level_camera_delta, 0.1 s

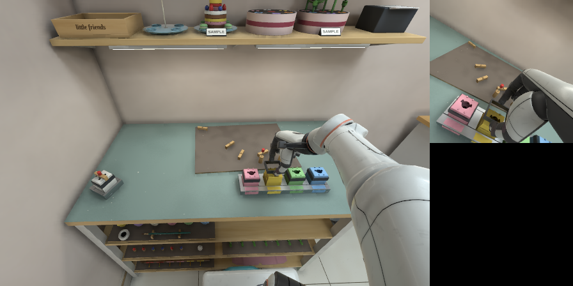R 226 508 459, -13 99 2, -2 -3 100, 28, tips 22 32 176, 22 99 178, 9 64 89, -15 61 80, -31 60 73. Base. Camera 621, 0 66 75, 100 0 0

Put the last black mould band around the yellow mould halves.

R504504492498499499485t501514497i502485497m500500500r501500500l501500500 B500500500
